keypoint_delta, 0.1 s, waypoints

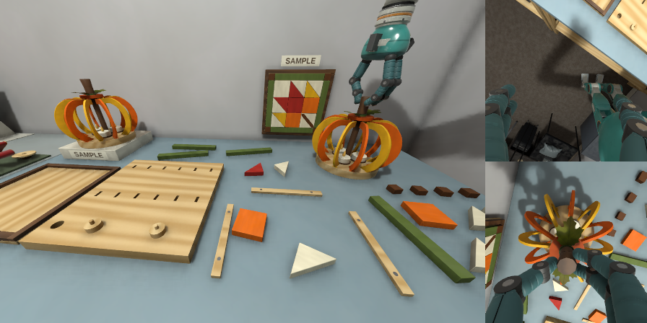R 323 57 451, 0 100 0, 35 0 -94, 18, tips 0 -19 146, 12 17 147, -12 15 147. L -417 -81 -76, 0 100 0, 90 0 43, 126, tips 0 75 145, 12 -74 147, -12 -74 147. Base. Head -25 29. Camera 236, 0 48 88, 100 0 0

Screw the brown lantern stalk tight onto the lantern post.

R500500500509500484491500516t500516494i500491496m500492496 L500500501500500498500499499 B500500500 E498500
